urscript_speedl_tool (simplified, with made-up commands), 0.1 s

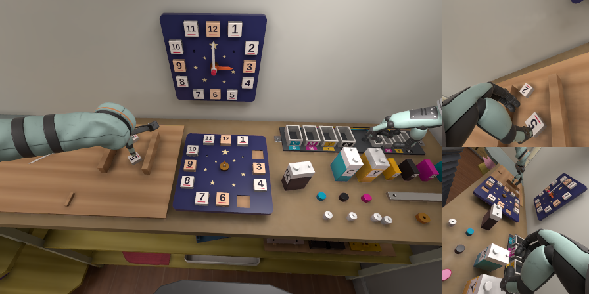R 384 389 305, 1 100 -1, -89 1 45, 13, tips 14 22 91, 15 57 91, 5 37 62. L -266 473 364, 1 100 0, 63 0 -77, 38, tips 13 -14 104, 17 -64 105, 4 -65 106. Base. Head 3 44. Camera 541, -1 79 61, 100 1 0

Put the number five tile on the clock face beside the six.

right: speedl(in_tool([0.000, 0.000, 0.000, 0.00, 0.00, 0.00]), a=5)
right: rq_move(215)
right: set_thumb([0.000, 0.000, 0.000])
right: set_index([0.000, 0.000, 0.000])
right: set_middle([0.000, 0.000, 0.000])
left: speedl(in_tool([0.000, 0.000, 0.000, 0.00, 0.00, 0.00]), a=5)
left: rq_move(135)
left: set_thumb([0.000, 0.000, 0.000])
left: set_index([0.000, 0.000, 0.000])
left: set_middle([0.000, 0.000, 0.000])
set_base([0.000, 0.000, 0.00])
set_head([0.00, 0.00])
